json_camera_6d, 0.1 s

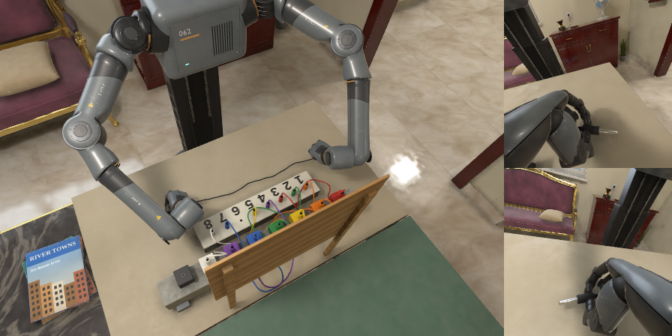R -279 149 1109, -39 58 71, -11 -80 59, 0, tips 13 34 107, 25 54 108, 6 45 64, -13 42 57. L 276 -39 1237, 32 36 88, 62 62 -48, 0, tips 14 -34 107, 25 -54 109, 6 -44 64, -13 -42 57. Base. Camera 1896, 3 -52 -86
{"right": {"position": [-0.279, 0.149, 1.109], "rotation": [-0.913, -0.155, -0.378, -0.108, -0.802, 0.588], "gripper": 0.000, "thumb": [0.013, 0.034, 0.107], "index": [0.025, 0.054, 0.108], "middle": [0.006, 0.045, 0.064], "ring": [-0.013, 0.042, 0.057]}, "left": {"position": [0.276, -0.039, 1.237], "rotation": [0.715, -0.699, 0.025, 0.623, 0.620, -0.477], "gripper": 0.000, "thumb": [0.014, -0.034, 0.107], "index": [0.025, -0.054, 0.109], "middle": [0.006, -0.044, 0.064], "ring": [-0.013, -0.042, 0.057]}, "base": [0.000, 0.000, 0.000]}

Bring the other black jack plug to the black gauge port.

{"right": {"position": [-0.272, 0.142, 1.082], "rotation": [-0.952, -0.131, -0.275, -0.055, -0.814, 0.578], "gripper": 0.000, "thumb": [0.018, 0.045, 0.103], "index": [0.024, 0.043, 0.102], "middle": [0.006, 0.045, 0.063], "ring": [-0.013, 0.042, 0.056]}, "left": {"position": [0.260, -0.051, 1.212], "rotation": [0.697, -0.701, 0.152, 0.671, 0.562, -0.484], "gripper": 0.000, "thumb": [0.020, -0.049, 0.100], "index": [0.024, -0.040, 0.100], "middle": [0.006, -0.045, 0.063], "ring": [-0.013, -0.042, 0.056]}, "base": [0.000, 0.000, 0.000]}
